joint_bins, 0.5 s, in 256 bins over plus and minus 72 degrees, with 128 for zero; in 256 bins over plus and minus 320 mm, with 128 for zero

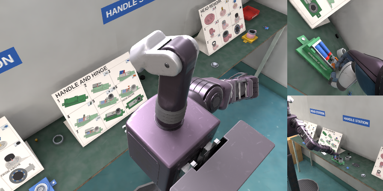R joints -20 63 -17 99 6 -35 51, 353 -429 38, 1 -26 -96, 100 -7 3, 5, tips 14 27 91, 15 51 88, 5 36 62, -8 34 55, -18 33 50. Torso joints 745. Base. Camera -137 239 1025, 47 -42 -78, -66 -75 0

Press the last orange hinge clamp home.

122 137 134 140 132 122 132 19 128 128 128 128 128 129 128 128 128 128 128 128 128 128 128 128 128 128 128
